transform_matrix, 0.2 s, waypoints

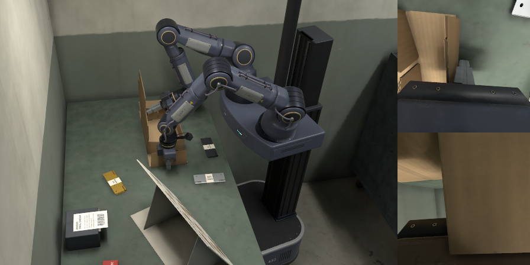R 455 -298 59, 88 -20 -43, 22 98 0, 2. L 490 37 13, 0 0 -100, 21 98 0, 0. Base. Camera 977 1318 1307, -34 -70 -63, -91 41 4
right matrix: -0.419 0.218 0.881 0.455 0.093 0.976 -0.197 -0.298 -0.903 -0.001 -0.429 0.059; gripper: 0.002
left matrix: -0.977 0.211 0.002 0.490 0.211 0.977 0.003 0.037 -0.001 0.003 -1.000 0.013; gripper: 0.000
base: 0.000 0.000 0.000

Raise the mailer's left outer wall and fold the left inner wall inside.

right matrix: -0.402 0.213 0.891 0.456 0.087 0.977 -0.194 -0.297 -0.912 -0.001 -0.411 0.058; gripper: 0.000
left matrix: -0.977 0.212 0.002 0.488 0.213 0.977 0.003 0.031 -0.001 0.003 -1.000 0.011
